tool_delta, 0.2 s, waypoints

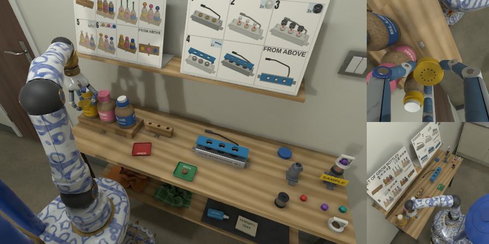R -430 561 760, 2 100 1, -99 2 -15, 50, tips 0 -33 146, 29 17 146, -29 17 146. Base. Camera 747, 0 66 75, 100 0 0

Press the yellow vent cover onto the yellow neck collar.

R456513467500500500485t500530487i462479478m537478477 B500500500
